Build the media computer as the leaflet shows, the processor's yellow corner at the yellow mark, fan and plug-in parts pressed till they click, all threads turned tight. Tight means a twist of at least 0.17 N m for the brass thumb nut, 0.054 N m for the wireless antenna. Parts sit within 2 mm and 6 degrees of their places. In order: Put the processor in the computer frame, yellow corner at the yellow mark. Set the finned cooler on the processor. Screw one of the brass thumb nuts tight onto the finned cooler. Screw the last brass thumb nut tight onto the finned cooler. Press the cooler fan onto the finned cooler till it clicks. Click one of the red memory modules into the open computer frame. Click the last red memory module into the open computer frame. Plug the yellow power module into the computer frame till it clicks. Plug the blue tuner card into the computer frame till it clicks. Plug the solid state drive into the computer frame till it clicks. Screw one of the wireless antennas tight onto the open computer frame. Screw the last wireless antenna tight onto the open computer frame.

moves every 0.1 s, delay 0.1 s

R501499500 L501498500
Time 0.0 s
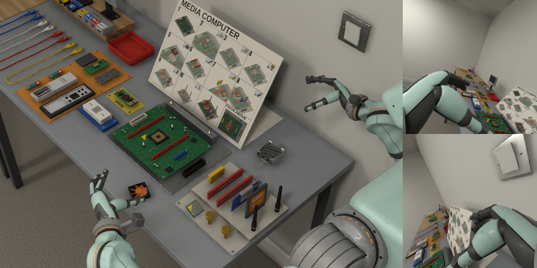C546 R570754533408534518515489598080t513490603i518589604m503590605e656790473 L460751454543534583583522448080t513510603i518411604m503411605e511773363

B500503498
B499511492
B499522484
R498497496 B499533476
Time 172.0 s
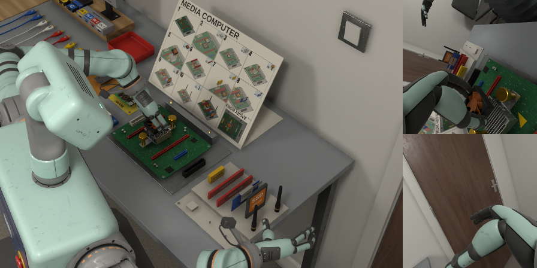C546 R548763437535535587594489467080t513490603i518589604m503590605e477799362 L471803556521596518434500575045t513491605i517434605m503433605e381743548

L500508502
hold
hold
hold
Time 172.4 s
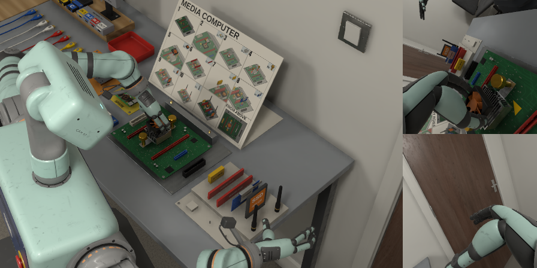C546 R548763437535534587594489467080t513490603i518589604m503590605e476799362 L471807559520596519433500574045t513491605i517434605m503433605e382746548

L499502498500499500500
L499505498501498501500
L499505498501498501500
L499503498
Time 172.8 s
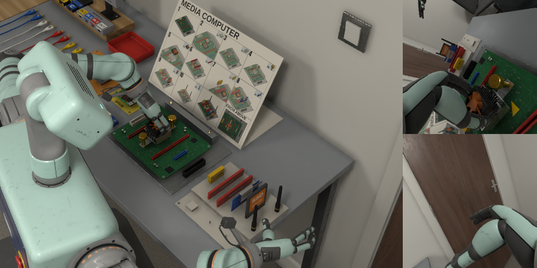C546 R548763437535535587594489467080t513490603i518589604m503590605e477799362 L471809559519596519431499573045t513491605i517434605m503433605e382747548

L499502499
L500502499
hold
hold
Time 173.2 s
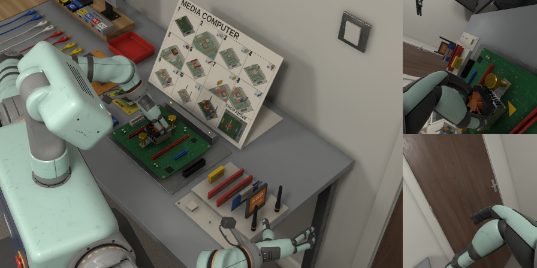C546 R548763437535534587594489467080t513490603i518589604m503590605e476799362 L471810559519596520431499572045t513491605i517434605m503433605e382748547

hold
L499501499t501474495i500517497m500509498
L500504499t503461488i500526493m501514496
L500506499t504457485i500528492m501515496
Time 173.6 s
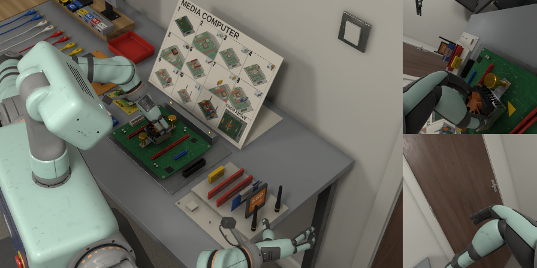C546 R548763437535534587594489467080t513490603i518589604m503590605e477799362 L471811559519596520431499572045t512491605i517434605m503433605e382748547

L499508499t504456484i499529491m501515496
L499510499t505456484
L500512499
L500514500
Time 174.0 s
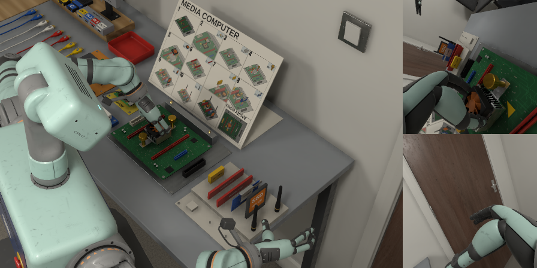C546 R548762437535534587594489467080t513490603i518589604m503590605e476799362 L471811558520596520431499572043t510491604i517435605m503434604e382749547

L500515501
L500514501
L500514501
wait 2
L500510501
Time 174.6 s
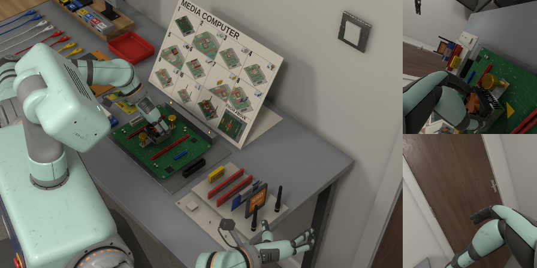C546 R548762436535534587594489467080t513490603i518589604m503590605e476799362 L471812558520596520430499572043t509492604i516437604m503435604e383750547

L500506500
L500502499
L500500499t505464491i501520495m500510498
L500499499t501487499i500507499m500504499
